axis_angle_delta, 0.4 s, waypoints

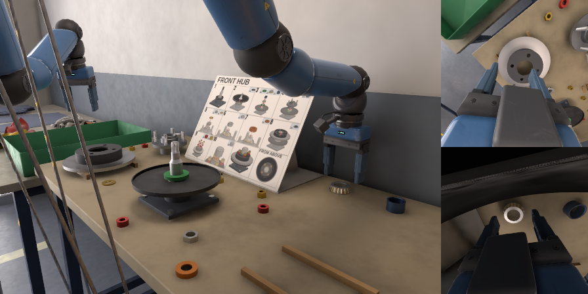R 581 -379 46, 1 1 -100, -34 -94 -1, 72. L 462 399 186, 14 7 -99, 43 -90 0, 68. Base. Camera -269 -512 341, 84 48 -26, 49 -87 -2

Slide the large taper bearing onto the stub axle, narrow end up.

right position: -0.2 0.5 -3.4; rotation: 0.33 0.94 -0.10 0.2
left position: 0.0 0.0 0.0
base: 0.0 0.0 0.0
